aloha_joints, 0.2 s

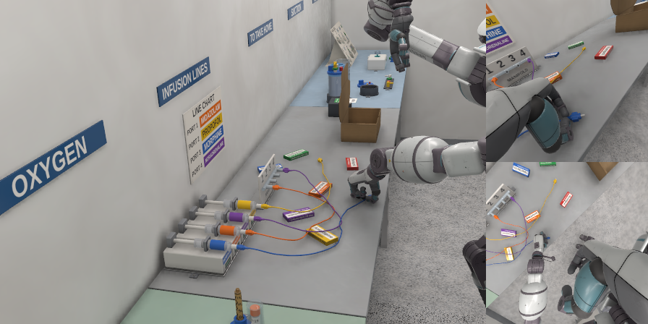R joints 147 47 -75 120 -50 86 6, 500 -9 488, 14 85 -50, -20 -47 -86, 16, tips 24 33 133, 26 83 135, 9 55 93. L joints 120 44 -111 115 74 -33 32, 628 3 -2, -16 -14 -98, -65 76 0, 0, tips 24 -46 132, 28 -66 135, 9 -55 82. Torso joints 411. Base. Camera 1225 1721 907, -9 -92 -38, -99 12 -7
[2.096, 0.775, -1.932, 2.011, 1.293, -0.577, 0.551, 0.00, 0.024, -0.046, 0.132, 0.028, -0.066, 0.135, 0.009, -0.055, 0.082, 2.572, 0.826, -1.307, 2.089, -0.872, 1.504, 0.098, 0.13, 0.024, 0.033, 0.133, 0.026, 0.083, 0.135, 0.009, 0.055, 0.093, 0.411, 0.000, 0.000, 0.000]

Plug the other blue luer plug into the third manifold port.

[2.101, 0.777, -1.930, 2.014, 1.300, -0.581, 0.549, 0.00, 0.024, -0.048, 0.131, 0.028, -0.064, 0.134, 0.009, -0.055, 0.082, 2.572, 0.826, -1.307, 2.089, -0.872, 1.505, 0.098, 0.13, 0.024, 0.033, 0.133, 0.026, 0.083, 0.135, 0.009, 0.055, 0.093, 0.411, 0.000, 0.000, 0.000]
